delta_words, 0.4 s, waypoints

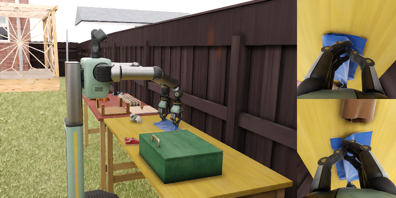R 223 574 2112, -3 100 -2, -91 -4 -42, 0, tips 0 -9 144, 23 -2 145, 0 8 148, -23 -3 145. L 133 575 2305, -5 100 -2, 91 5 41, 0, tips 0 9 145, 23 1 145, 0 -8 148, -23 2 145. Base. Camera 634, 0 18 98, 100 -1 0

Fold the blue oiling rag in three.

R left 4 up 29 near 3 open 1t500506497i500500500m500494497r500499500 L up 30 away 1t500492497i500500500m500510496r500500500 B500500500
